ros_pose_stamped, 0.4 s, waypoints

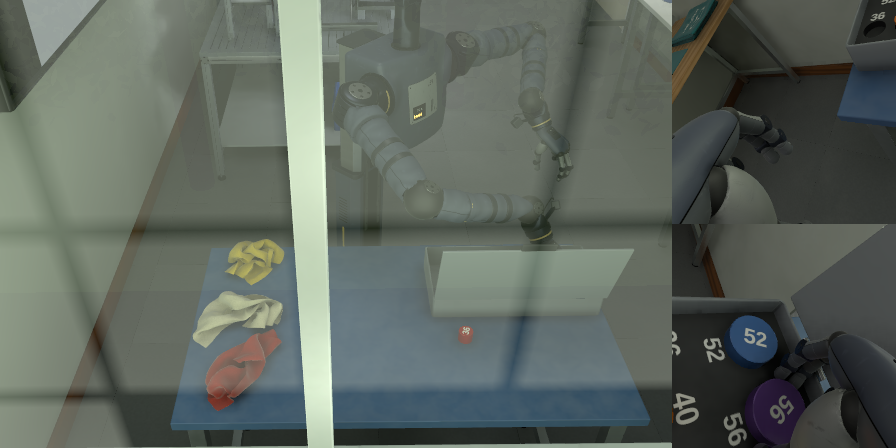R 619 -49 66, 0 0 -100, 100 -6 0, 58, tips 16 9 125, 25 83 126, 6 83 125, -10 43 56, -22 42 51. L 397 281 163, 0 0 -100, -100 1 0, 60, tips 15 -9 124, 24 -84 125, 7 -85 125, -10 -40 66, -21 -39 60. Base. Camera 1127 -1390 1272, -56 57 -60, 72 69 -2
right_pose: {position: {x: 0.6189, y: -0.0489, z: 0.0659}, orientation: {x: -0.727, y: -0.686, z: 0.000, w: 0.002}}
right_gripper: {position: 0.0584}
right_thumb: {thumb_x: 0.0159, thumb_y: 0.0094, thumb_z: 0.1246}
right_index: {index_x: 0.0245, index_y: 0.0829, index_z: 0.1256}
right_middle: {middle_x: 0.0064, middle_y: 0.0826, middle_z: 0.1253}
right_ring: {ring_x: -0.0100, ring_y: 0.0430, ring_z: 0.0558}
right_little: {little_x: -0.0218, little_y: 0.0415, little_z: 0.0507}
left_pose: {position: {x: 0.3967, y: 0.2808, z: 0.1630}, orientation: {x: -0.705, y: 0.710, z: -0.001, w: 0.001}}
left_gripper: {position: 0.0603}
left_thumb: {thumb_x: 0.0145, thumb_y: -0.0091, thumb_z: 0.1239}
left_index: {index_x: 0.0240, index_y: -0.0844, index_z: 0.1254}
left_middle: {middle_x: 0.0066, middle_y: -0.0845, middle_z: 0.1247}
left_ring: {ring_x: -0.0099, ring_y: -0.0405, ring_z: 0.0660}
left_little: {little_x: -0.0214, little_y: -0.0393, little_z: 0.0597}
base: {forward: 0.0000, left: 0.0000, turn_left: 0.000}

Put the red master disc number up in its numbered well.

right_pose: {position: {x: 0.6183, y: -0.0492, z: 0.0851}, orientation: {x: -0.728, y: -0.685, z: 0.000, w: 0.002}}
right_gripper: {position: 0.0589}
right_thumb: {thumb_x: 0.0149, thumb_y: 0.0094, thumb_z: 0.1246}
right_index: {index_x: 0.0245, index_y: 0.0831, index_z: 0.1256}
right_middle: {middle_x: 0.0064, middle_y: 0.0829, middle_z: 0.1253}
right_ring: {ring_x: -0.0100, ring_y: 0.0420, ring_z: 0.0597}
right_little: {little_x: -0.0218, little_y: 0.0405, little_z: 0.0537}
left_pose: {position: {x: 0.3963, y: 0.2806, z: 0.1630}, orientation: {x: -0.702, y: 0.712, z: 0.001, w: 0.000}}
left_gripper: {position: 0.0602}
left_thumb: {thumb_x: 0.0146, thumb_y: -0.0091, thumb_z: 0.1239}
left_index: {index_x: 0.0240, index_y: -0.0846, index_z: 0.1254}
left_middle: {middle_x: 0.0065, middle_y: -0.0847, middle_z: 0.1248}
left_ring: {ring_x: -0.0099, ring_y: -0.0405, ring_z: 0.0661}
left_little: {little_x: -0.0212, little_y: -0.0394, little_z: 0.0597}
base: {forward: 0.0000, left: 0.0000, turn_left: -0.001}
